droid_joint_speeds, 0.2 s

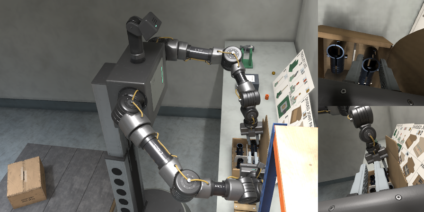R joints 60 38 -73 64 -36 65 38, 588 -155 250, -8 100 0, 100 8 0, 14. L joints 85 8 -117 75 -59 -8 -107, 597 105 82, 18 1 -98, 98 7 18, 32. Torso joints 892. Base. Camera 529 -1276 1394, -24 75 -62, 97 24 -7

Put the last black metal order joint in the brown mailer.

[0.00, 0.00, 0.01, 0.02, 0.00, -0.02, 0.00, 0.87, -0.18, -0.06, -0.08, -0.26, 0.16, -0.01, -0.15, 1.00, 0.000, 0.000, 0.000, 0.00]
